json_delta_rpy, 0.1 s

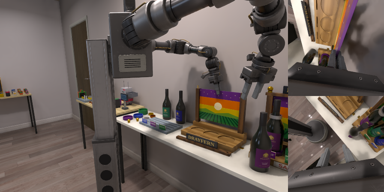R 505 -293 391, -3 34 -94, 99 10 0, 40. L 639 193 313, 15 -21 -97, 83 56 1, 5. Base. Camera 20 -942 542, 9 98 -19, 99 -10 -4

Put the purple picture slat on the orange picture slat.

{"left": {"grip": 0.28}}
